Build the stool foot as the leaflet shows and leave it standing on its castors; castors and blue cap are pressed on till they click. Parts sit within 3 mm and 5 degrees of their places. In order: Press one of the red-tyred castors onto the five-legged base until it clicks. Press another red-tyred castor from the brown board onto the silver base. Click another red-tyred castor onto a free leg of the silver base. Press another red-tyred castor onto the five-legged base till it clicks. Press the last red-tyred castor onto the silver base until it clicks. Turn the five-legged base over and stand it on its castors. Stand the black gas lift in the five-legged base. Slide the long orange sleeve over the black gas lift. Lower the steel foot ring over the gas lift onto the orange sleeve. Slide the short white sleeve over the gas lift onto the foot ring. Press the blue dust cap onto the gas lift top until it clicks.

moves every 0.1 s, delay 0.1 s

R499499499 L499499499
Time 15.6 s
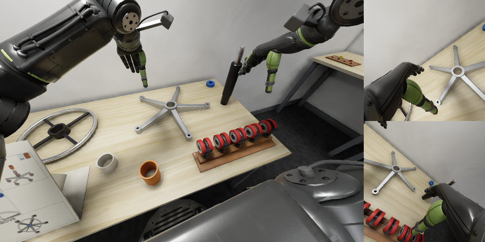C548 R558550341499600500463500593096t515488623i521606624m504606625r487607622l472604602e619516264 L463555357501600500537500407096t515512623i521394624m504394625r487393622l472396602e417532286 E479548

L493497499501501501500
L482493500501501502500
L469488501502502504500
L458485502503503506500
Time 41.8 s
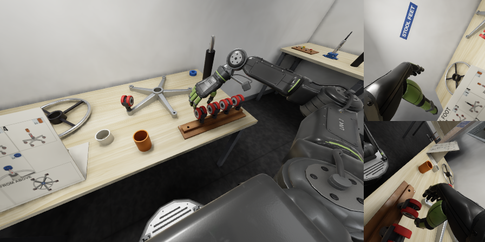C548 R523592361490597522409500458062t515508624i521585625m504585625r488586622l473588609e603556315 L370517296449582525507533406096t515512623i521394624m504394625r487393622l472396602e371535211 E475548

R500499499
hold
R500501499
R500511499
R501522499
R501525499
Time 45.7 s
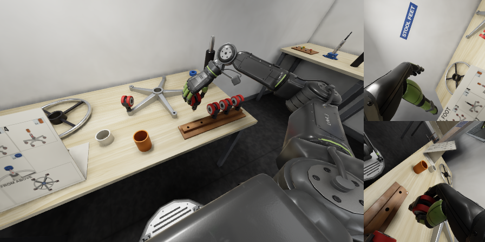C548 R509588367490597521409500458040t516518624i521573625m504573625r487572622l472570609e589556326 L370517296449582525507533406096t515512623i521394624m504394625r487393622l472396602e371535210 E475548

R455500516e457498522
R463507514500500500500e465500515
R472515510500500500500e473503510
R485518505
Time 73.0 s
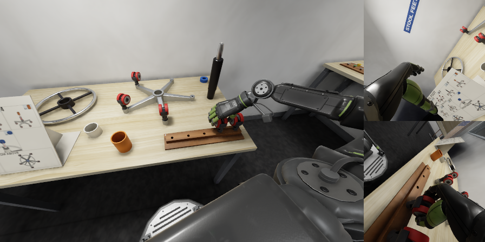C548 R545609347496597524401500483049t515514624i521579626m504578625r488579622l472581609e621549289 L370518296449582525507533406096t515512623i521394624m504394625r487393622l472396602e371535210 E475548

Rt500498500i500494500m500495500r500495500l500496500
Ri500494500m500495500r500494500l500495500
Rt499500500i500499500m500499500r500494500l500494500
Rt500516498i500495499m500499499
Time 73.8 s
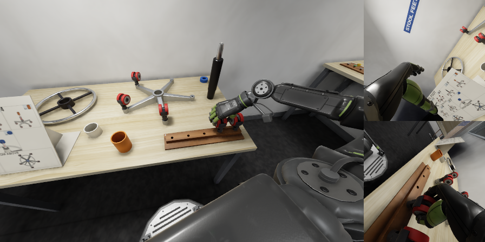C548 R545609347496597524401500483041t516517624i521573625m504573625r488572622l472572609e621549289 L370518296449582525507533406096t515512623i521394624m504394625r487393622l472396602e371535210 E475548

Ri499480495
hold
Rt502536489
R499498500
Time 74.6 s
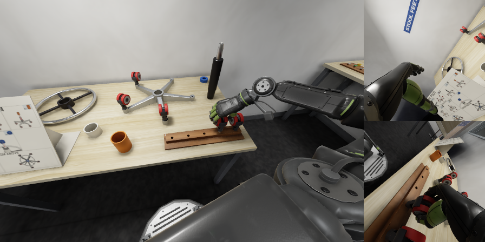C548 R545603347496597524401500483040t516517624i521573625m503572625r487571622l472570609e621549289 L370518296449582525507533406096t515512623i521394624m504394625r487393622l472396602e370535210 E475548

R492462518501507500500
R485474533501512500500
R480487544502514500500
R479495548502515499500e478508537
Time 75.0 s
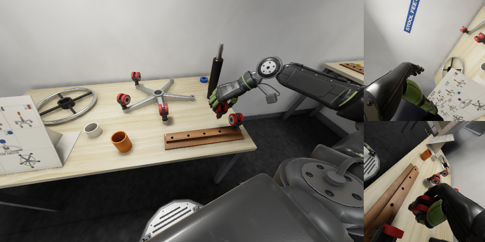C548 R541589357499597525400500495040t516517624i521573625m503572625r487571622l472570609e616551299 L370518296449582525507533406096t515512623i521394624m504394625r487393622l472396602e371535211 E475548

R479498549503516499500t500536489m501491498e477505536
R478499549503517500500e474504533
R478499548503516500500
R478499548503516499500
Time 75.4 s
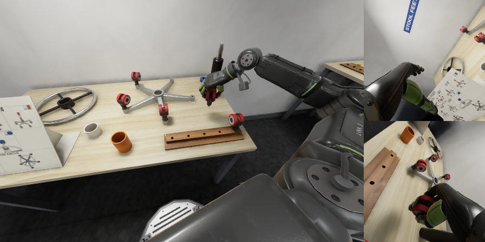C548 R532589379506596527402501519041t516517624i521573625m504572625r487571622l472570609e604554314 L370518296449582525507533406096t515512623i521394624m504394625r487393622l472396602e371535210 E475548

R479499548504516499500
R479499549504516499500
R479499549504516499500
R480500547503516499500e458497524
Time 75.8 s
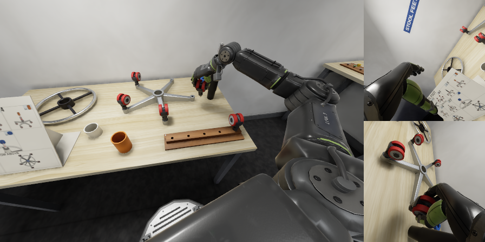C548 R523589400514595528409501542041t516517624i521573625m504572625r487571622l472570609e588555326 L370518296449582525507533406096t515512623i521394624m504394625r487393622l472396602e371535210 E475548

R483507540503514499500e463498518
R487514531503510499500e469503513
R494518517502505500500e483505507
R499516505e496506501
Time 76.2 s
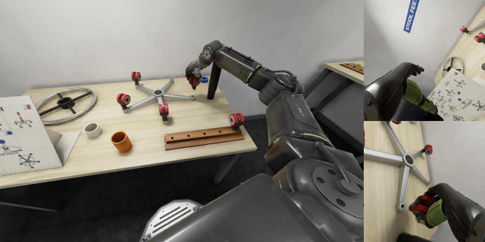C548 R516594416520594527418501558041t516517624i521573625m504572625r487571622l472570609e575556332 L371518296449582525507533406096t515512623i521394624m504394625r487393622l472396602e371535210 E475548

R502509500
R501502499
R501500499501500499500
Rt499536489r501494499
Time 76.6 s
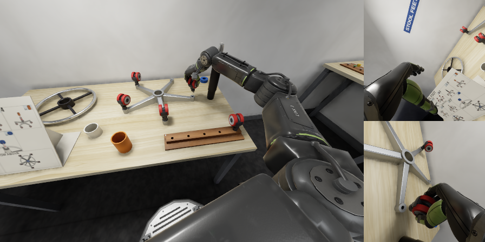C548 R516598416520594528419500558041t516517624i521573625m504572625r487571622l472570609e575557332 L371518296449582525507533406096t515512623i521394624m504394625r487393622l472396602e371535210 E475548

hold
hold
hold
hold
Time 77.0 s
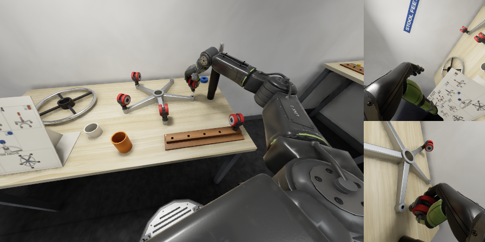C548 R517598416520594528419500558041t515517624i521573625m504573625r488572622l472570609e575557332 L370518296449582525507533406096t515512623i521394624m504394625r487393622l472396602e371535210 E475548

R501498498
hold
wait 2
R497504495
R494510491500500501500
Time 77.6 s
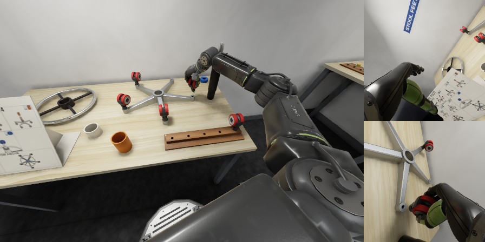C548 R517598416520594528419500558041t515517624i521573625m504573625r488572622l472570609e576557332 L370518296449582525507533406096t515512623i521394624m504394625r487393622l472396602e371535210 E475548

R495512492
R498510495
R501508499
R503506502
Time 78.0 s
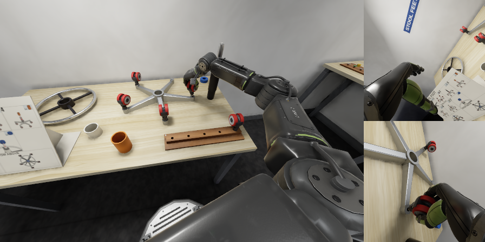C548 R515603413519594528419500558041t515517624i521573625m504573625r488572622l472570609e577560332 L370518296449582525507533406096t515512623i521394624m504394625r487393622l472396602e371535210 E475548

R505504506
R507503508
R508504508
R507506508
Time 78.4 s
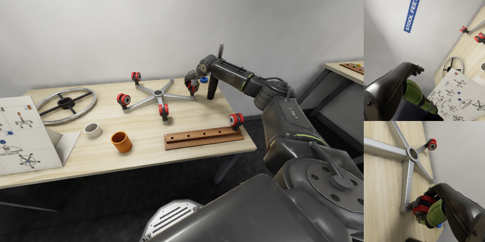C548 R517605417519594528419499558041t514517624i521573625m504573625r488572622l472570609e575561332 L370518296449582525507533406096t515512623i521394624m504394625r487393622l472396602e371535210 E475548

R505508505t502536489m500490497
R502508502
R501504500
hold
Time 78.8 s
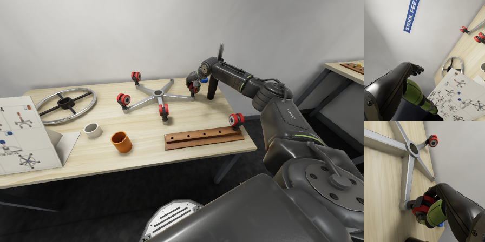C548 R519608419519594528419499558040t514517624i521572625m504573625r488572622l472570609e575562332 L370518296449582525507533406096t515512623i521394624m504394625r487393622l472396602e371535210 E475548

hold
hold
R501503498t505543484i499477493m501488496r501491498
R501506498t505545483i499476493m501487496
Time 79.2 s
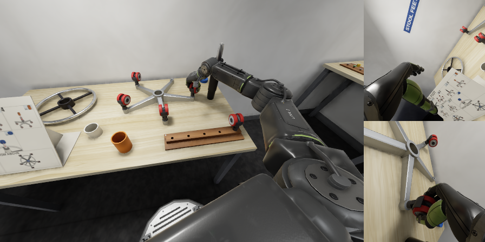C548 R519608419519594528419499558040t514517624i520572625m504573625r488572622l472570609e575562332 L370518296449582525507533406096t515512623i521394624m504394625r487393622l472396602e371535210 E475548

R502510497
R502515496
R503519496
R503522495t507546482r500493498
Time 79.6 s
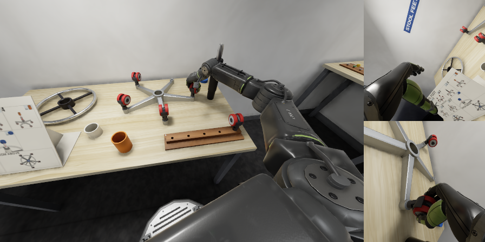C548 R519609419518594530419497558040t513518624i519572625m504573625r488573622l472570609e575563332 L370518296449582525507533406096t515512623i521394624m504394625r487393622l472396602e371535211 E475548

R503522496
hold
hold
R503517499
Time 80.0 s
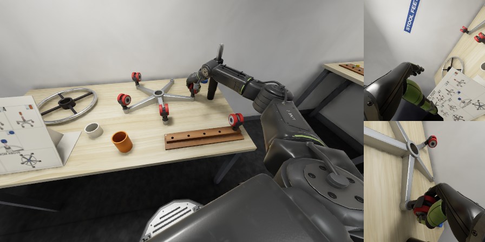C548 R519609419518593531419497558040t511518624i519573625m504573625r487574622l472570609e576563333 L370518296449582526507533406096t515512623i521394624m504394625r487393622l472396602e371535211 E475548

R502511499
R500504500
R499498501
R499494501
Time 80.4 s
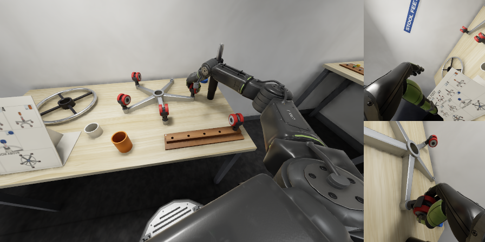C548 R519609418520594528419499558040t514518624i519573625m504573625r487572622l472570609e575562332 L370518296449582525507533406096t515512623i521394624m504394625r487393622l472396602e371535210 E475548

R499492500
R499491500
Rt503546481m500488496r501495499
hold
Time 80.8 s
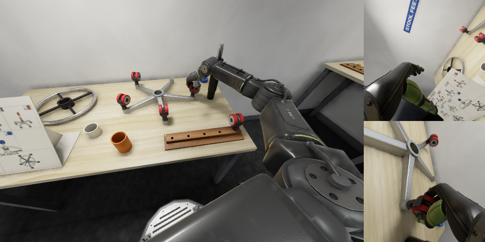C548 R519608418520594527419500558040t516518624i520573625m504572625r487572622l472570609e574562332 L370518296449582525507533406096t515512623i521394624m504394625r487393622l472396602e371535209 E475548

hold
Rt502545482i501474492
hold
hold
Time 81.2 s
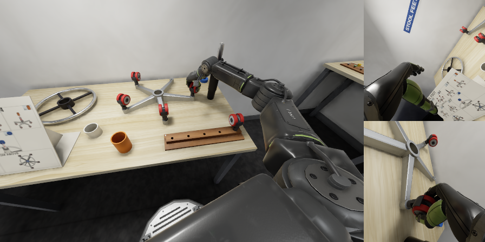C548 R519608418520594528419500558040t516518624i521573626m504573625r488572622l472570609e574562332 L371518296449582525507533406096t515512623i521394624m504394625r487393622l472396602e371535209 E475548

R499495498t501545482m501487496r500494498
Rt500540486i499478493m501489496
R499498498t500518497i499491498m500495499r500498499
R499501498t501499500i500501500m499500500r500501500l500501500
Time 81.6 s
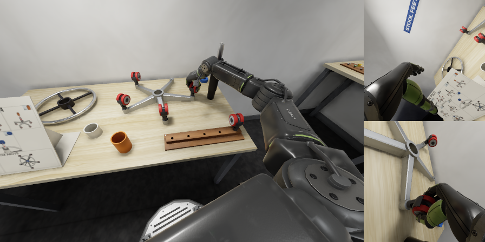C548 R519608418519594528419499558040t515518624i522573626m505573625r488573622l472570609e575562331 L371518296449582525507533406096t515512623i521394624m504394625r487393622l472396602e371535209 E475548

Rt501497500i500503500m499503500r500503500l500503500
R500497498t501496499i501505500m500505500r500505500l500505500
R500484498t500489499i500514500m500514500r500513500l500517500e500489502
R501468498i500510500m500510500r500511500l501514500e501483502
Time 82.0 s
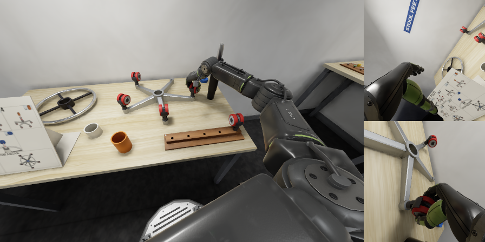C548 R518607418519594528419499558049t516513624i522577626m504577626r488577622l472574609e575560332 L370518296449582525507533406096t515512623i521394624m504394625r487393622l472396602e371535210 E475548

R507460493500498499500t499495501r500507500
R512462484499495500500t499501501i499500500l501503499
R520474473498491500500
R526487464498488500500t500502500
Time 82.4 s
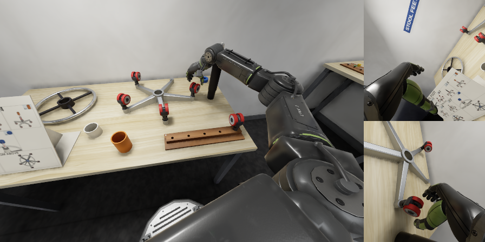C548 R523590412517594529414500552064t515507625i521586626m504586626r488586622l473588609e583555329 L370518296449582525507533406096t515512623i521394624m504394625r487393622l472396602e371535210 E475548

R529497459497487500500
R530500457497486501500t500501500
R530501457497486500500
R529500458497486500500
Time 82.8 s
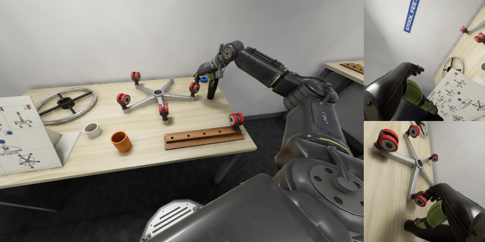C548 R534589397512595529407500536063t515508625i521585626m504586626r488586622l473588609e600555318 L370518296449582525507533406096t515512623i521394624m504394625r487393622l472396602e371535210 E475548

R529500457497486501500
R529501457497486501500
R529501458497486500500
R530500457497486500500
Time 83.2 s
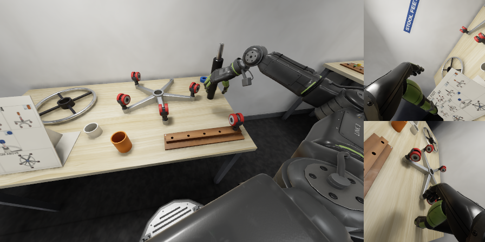C548 R546589379505596528401501516062t515508625i521585626m504586626r488586622l473588609e613553303 L370518296449582525507533406096t515512623i521394624m504394625r487393622l472396602e371535210 E475548

R529500458497486501500
R529500458498486501500
R528502459497486500500
R527503461497487500500e513494468
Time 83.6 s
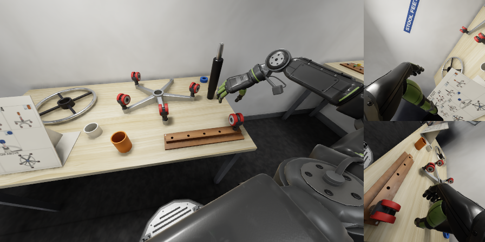C548 R558589360499596527400500495062t515508625i521585626m504586626r488586622l473588609e621548287 L370518296449582525507533406096t515512623i521394624m504394625r487393622l472396602e371535210 E475548

R519508472498490500500
R510511486499495500500
R504510495
R501504499499499500500
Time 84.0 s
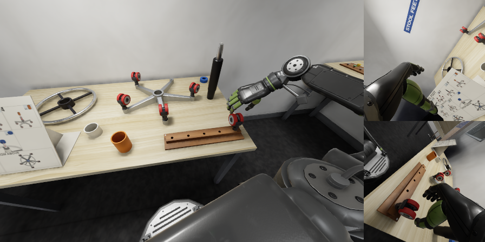C548 R565593351496597525401500483062t515508625i521585626m504586626r488586622l473588609e624547280 L370518296449582525507533406096t515512623i521394624m504394625r487393622l472396602e370535210 E475548

hold
hold
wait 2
R499500501
hold
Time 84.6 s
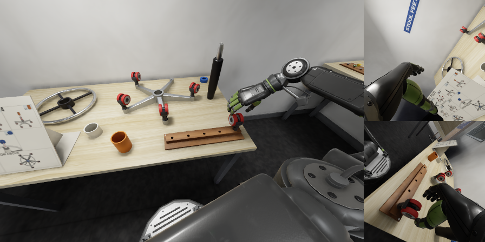C548 R565593350496597524402500482062t515508625i521585626m504586626r488586622l473588609e624547281 L370518296449582525507533406096t515512623i521394624m504394625r487393622l472396602e371535210 E475548

hold
hold
R499511500500501500500
R499523499
